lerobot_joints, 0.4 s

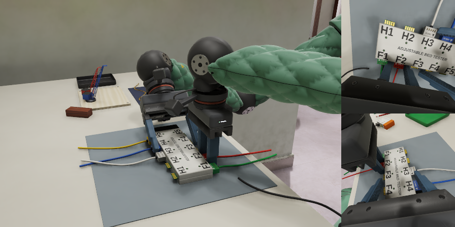R joints 46 28 -24 87 -97 86 -48, 907 -184 26, 14 76 -64, 98 -19 0, 84. L joints 83 12 -83 76 -99 94 53, 873 -112 14, 1 0 -100, -17 -98 0, 30. Torso joints 515. Camera 1218 360 362, -44 -81 -39, -87 49 -2
{"right_j1.pos": 45.9, "right_j2.pos": 28.3, "right_j3.pos": -24.0, "right_j4.pos": 86.8, "right_j5.pos": -97.2, "right_j6.pos": 86.5, "right_j7.pos": -47.8, "right_grip.pos": 77, "left_j1.pos": 83.0, "left_j2.pos": 12.0, "left_j3.pos": -82.5, "left_j4.pos": 76.2, "left_j5.pos": -99.2, "left_j6.pos": 93.5, "left_j7.pos": 53.4, "left_grip.pos": 28, "t1.pos": 515.1}

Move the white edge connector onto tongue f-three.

{"right_j1.pos": 46.6, "right_j2.pos": 28.4, "right_j3.pos": -24.0, "right_j4.pos": 87.0, "right_j5.pos": -97.0, "right_j6.pos": 86.8, "right_j7.pos": -47.1, "right_grip.pos": 77, "left_j1.pos": 84.6, "left_j2.pos": 11.9, "left_j3.pos": -81.8, "left_j4.pos": 76.2, "left_j5.pos": -97.9, "left_j6.pos": 95.1, "left_j7.pos": 51.4, "left_grip.pos": 28, "t1.pos": 515.3}
